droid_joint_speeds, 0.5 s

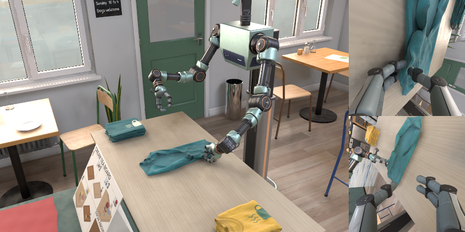R joints 26 4 77 51 -99 70, 558 -99 196, 1 72 -69, 47 -61 -63, 40, tips 0 -29 146, 12 28 147, -12 28 147. L joints 19 23 47 70 -85 67, 483 284 28, 6 -74 -67, 5 -67 74, 0, tips 0 6 142, 12 -8 145, -12 -9 145. Torso joints 821. Base. Camera 1286 1631 1035, -37 -82 -43, -90 43 -4

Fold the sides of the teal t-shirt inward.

[0.00, 0.00, 0.00, 0.00, 0.00, 0.00, 0.68, 0.000, 0.000, 0.000, 0.000, 0.000, 0.000, 0.000, 0.000, 0.000, -0.02, 0.01, 0.05, -0.01, 0.00, 0.03, 1.00, 0.000, -0.006, -0.004, 0.000, 0.006, -0.003, 0.000, 0.006, -0.002, 0.000, 0.000, 0.000, 0.000]
